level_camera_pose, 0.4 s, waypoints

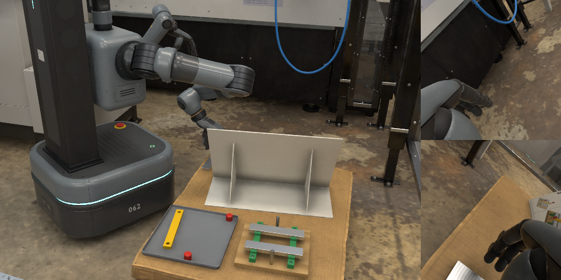R 26 805 1610, 1 100 -2, 95 -2 -32, 46, tips 17 16 124, 26 78 125, 6 78 125, -13 40 66. L -116 543 2023, 0 100 0, -77 0 -64, 96, tips 17 13 122, 29 -106 123, 6 -107 125, -18 -107 121. Base. Camera 1000, 0 43 90, 100 -1 0
R506701653501600498595498468046t500500500i500500500m500500500r500500500 L471636756500600500423500436096t500500500i500500500m500500500r500500500 B500500500

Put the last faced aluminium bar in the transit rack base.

R507709655501600498595498469034t500506500i500494500m500494500r500500499
